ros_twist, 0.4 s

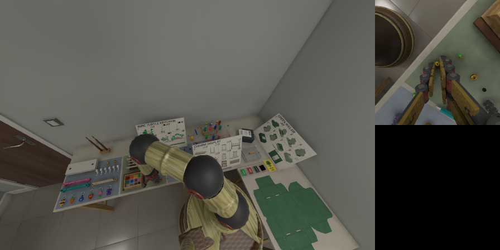R 378 318 19, 0 0 -100, 79 62 0, 8. Base. Camera 48 172 1109, 58 -21 -79, -33 -94 0

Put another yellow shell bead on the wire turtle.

twist: {linear: {x: 0.002, y: -0.004, z: 0.047}, angular: {x: -0.01, y: 0.00, z: -0.01}}
gripper: {position: 0.007}
cmd_vel: {linear: {x: 0.000, y: 0.000}, angular: {z: 0.000}}
